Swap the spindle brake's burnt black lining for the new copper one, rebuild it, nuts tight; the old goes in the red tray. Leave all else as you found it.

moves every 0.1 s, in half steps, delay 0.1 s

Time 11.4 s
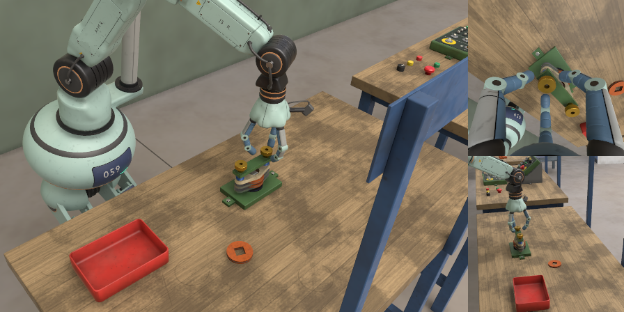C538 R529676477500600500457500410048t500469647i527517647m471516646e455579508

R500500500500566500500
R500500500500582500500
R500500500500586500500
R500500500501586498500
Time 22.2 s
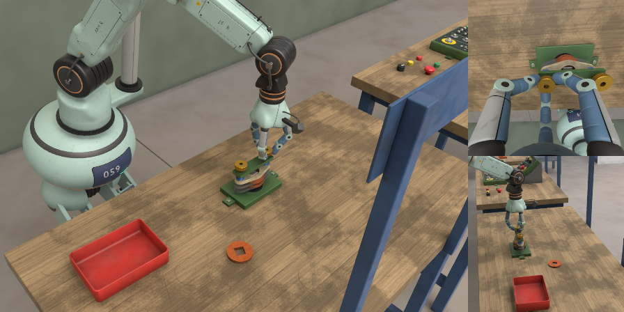C538 R529677477500600500401500483022t500481646i519509646m485509646e455579508

R500496500500482500500i462477468m535481470
R498496493498480499500i457497472m525470472
R497494485498476499500t500527482i470506485m520467474
R497494485500470500500
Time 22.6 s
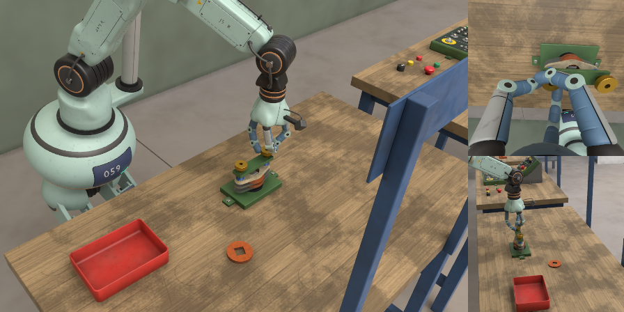C538 R529677479500600500404500471020t500488643i511482635m503521641e455579509

R500494484497460500500
R500496484497452500500t500521487i476503487m518474480
R500496484498444499500t500507496i493500496m507491495
R503496484498438499500t500499500i501501500m499500500
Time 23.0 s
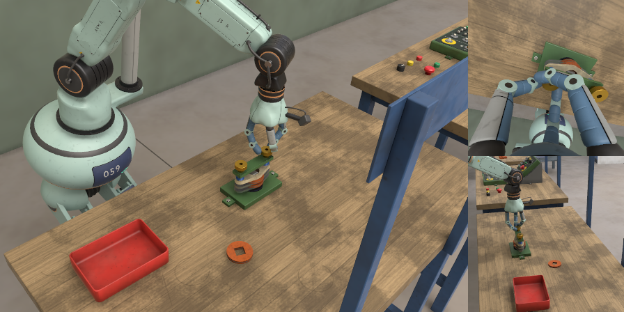C538 R528677479500600500416500445020t500487644i511482636m502521641e454579509

R506496484498432499500t500497500i503502500m498501500
R506498487497432500500t500497499i504503500m498502499
R504500493499456502500t500487499i513516506m483502501
R501500496500484500500t500485500i515523509m475498503
